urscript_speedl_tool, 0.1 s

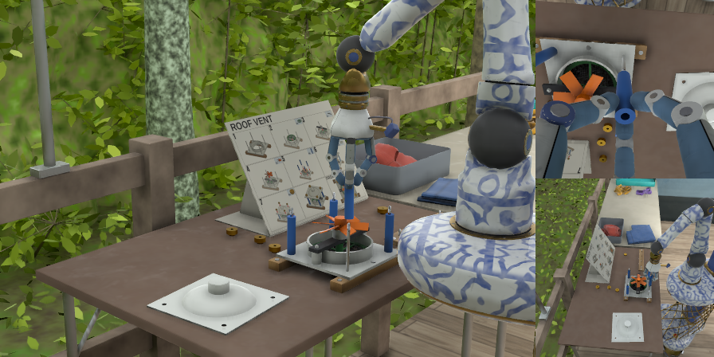R 166 439 1526, -2 100 0, -93 -1 -38, 14, tips 0 -15 146, 13 7 147, -13 7 147. Base. Camera 665, 0 27 96, 100 0 0

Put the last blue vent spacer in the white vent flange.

speedl(in_tool([0.006, -0.007, 0.040, -0.12, -0.13, 0.00]), a=5)
rq_move(255)
set_thumb([0.000, 0.000, 0.000])
set_index([0.000, 0.000, 0.000])
set_middle([0.000, 0.000, 0.000])
set_base([0.000, 0.000, 0.00])
